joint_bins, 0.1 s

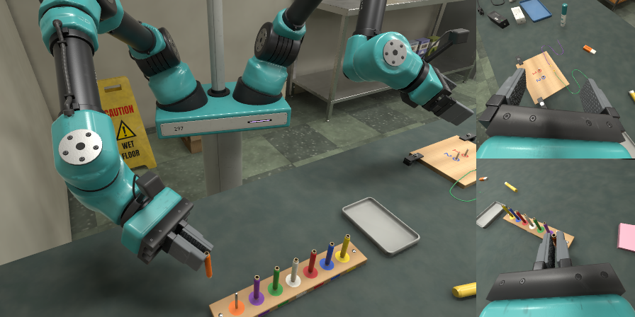R joints 2 53 68 67 38 70, 828 -130 105, 57 72 -39, 79 -62 1, 8. L joints 3 27 122 -100 74 -45, 599 428 189, 23 85 -48, 93 -34 -14, 94. Camera 1130 -121 485, -80 13 -58, 17 98 -1

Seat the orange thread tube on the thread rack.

125 132 122 125 127 133 0 128 128 128 128 128 128 255
